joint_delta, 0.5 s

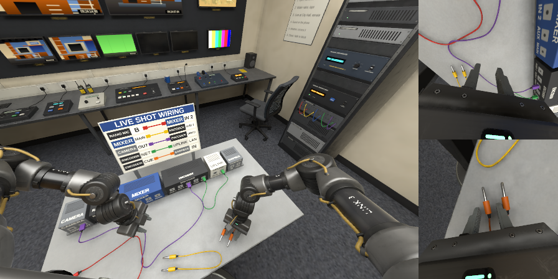R joints 69 11 -125 91 -46 0 13, 331 -82 17, -34 16 -93, 43 90 0, 35. L joints 77 56 -123 133 -47 -35 -123, 307 296 130, 8 -15 -98, 99 -9 10, 35. Torso joints 917. Base. Camera 134 8 799, 74 7 -67, 9 -100 0

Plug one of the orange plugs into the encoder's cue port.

R506504504512496498508465 B500500500
